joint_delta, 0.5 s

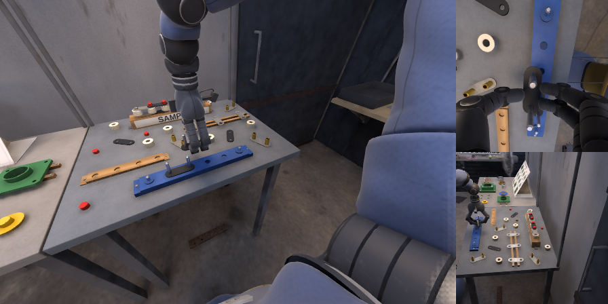R joints 150 31 -123 131 -58 38 6, 530 -115 90, 1 1 -100, -100 -2 -1, 24, tips 0 -24 159, 15 22 160, -15 22 160. Torso joints 408. Base. Camera 131 -41 384, 69 -33 -64, -43 -90 0

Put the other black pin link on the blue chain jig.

R456548508553467444498485t500508496i500493497m500493497 B500500500
